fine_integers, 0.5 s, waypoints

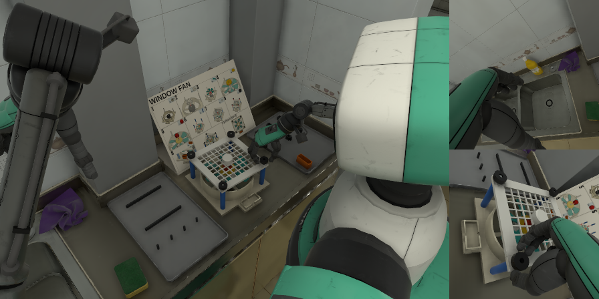R 337 -419 911, 0 -1 -100, 87 49 -1, 30, tips 15 24 124, 24 70 126, 6 69 125, -10 40 64, -22 40 56. L 424 172 1387, 0 0 -100, -100 0 0, 96, tips 15 12 123, 21 -106 124, 4 -106 125, -13 -107 122, -28 -104 102. Base. Camera 59 356 1719, 35 -64 -69, -87 -49 1
33692,-41937,91071,-15813,-27133,113,3040,1531,2389,12415,2353,6953,12565,603,6906,12471,-987,4046,6377,-2205,3984,5566,42370,17233,138705,22209,-22200,19,9600,1508,1203,12308,2108,-10569,12422,399,-10623,12529,-1252,-10688,12155,-2813,-10439,10221,0,0,0

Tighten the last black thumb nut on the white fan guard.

33782,-41869,90929,516,-31491,-14,2102,1531,2792,12412,2353,6353,12565,605,6318,12566,-987,4046,6577,-2094,3859,5923,42317,17221,138631,22213,-22212,-6,9600,1508,1203,12308,2108,-10569,12422,399,-10623,12529,-1252,-10688,12155,-2813,-10439,10221,11,33,-1
